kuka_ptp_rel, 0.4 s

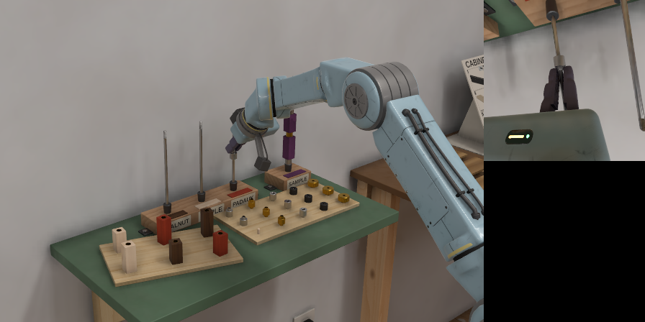R joints 8 47 -2 66 8 31 -28, 816 -99 1016, 66 0 -75, 0 100 0, 8. Torso joints 493. Base. Camera -317 831 1598, 70 -60 -39, -64 -77 1

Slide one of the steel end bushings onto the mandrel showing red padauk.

PTP_REL {A1 1.20, A2 3.18, A3 2.42, A4 3.59, A5 2.39, A6 -7.97, A7 0.20}
GRIP(8.3)
